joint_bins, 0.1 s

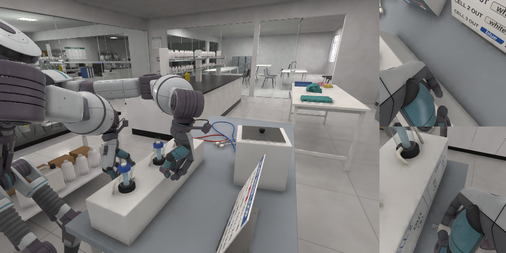R joints 134 13 -113 126 -98 87 45, 536 67 886, 45 32 -84, -18 -89 -43, 3, tips 26 41 133, 28 72 135, 9 56 78. L joints 124 18 -92 73 -75 99 -57, 770 -54 989, -43 -54 -73, -16 -75 64, 10, tips 24 -37 133, 26 -80 135, 8 -54 93. Torso joints 396. Base. Camera 993 -561 1360, -26 91 -33, 96 27 -2

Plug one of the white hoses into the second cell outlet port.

128 128 128 128 128 128 128 0 128 128 128 128 128 128 128 128 128 128 128 128 128 128 128 128 21 128 128 128 128 128 128 128 128 128 128 128 128 128
